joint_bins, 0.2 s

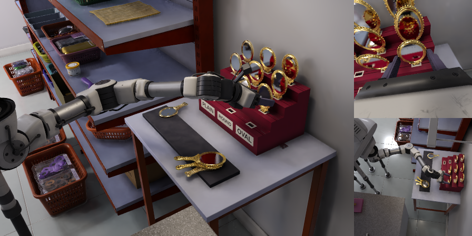R joints -45 84 77 87 150 67 -62, 1001 81 166, 86 24 -46, 27 -96 0, 70. Torso joints 543. Base. Camera 561 -805 738, 15 82 -55, 97 -23 -8

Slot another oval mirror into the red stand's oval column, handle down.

129 128 128 127 128 129 128 193 128 128 128 128
